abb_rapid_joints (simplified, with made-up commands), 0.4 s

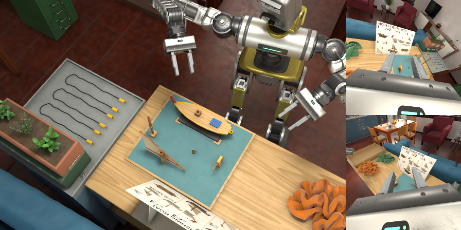R joints 67 101 -24 130 -67 53 1, 376 -272 503, 80 46 -39, 55 -82 17, 45. L joints 53 43 -15 136 -113 82 39, 424 122 433, 70 -61 -37, -57 -79 23, 45. Torso joints 428. Base. Camera 1104 57 1681, -41 -23 -88, -35 93 -8
T_ROB_R: MoveAbsJ [66.8,101.4,-23.8,129.9,-67.3,52.5,1.0], v10, fine, tool0;
T_ROB_R: g_MoveTo 45.1;
T_ROB_L: MoveAbsJ [52.9,42.7,-15.0,136.5,-113.0,82.1,39.4], v10, fine, tool0;
T_ROB_L: g_MoveTo 45.0;
Set_torso [427.7];
Set_base [0.0,0.0,0.0];

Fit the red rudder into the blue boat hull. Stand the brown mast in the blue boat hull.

T_ROB_R: MoveAbsJ [69.1,104.5,-44.7,117.8,-50.5,55.3,-36.6], v300, fine, tool0;
T_ROB_L: MoveAbsJ [57.8,31.0,-33.8,135.2,-125.2,89.9,53.2], v300, fine, tool0;
Set_base [-0.2,0.0,0.0];
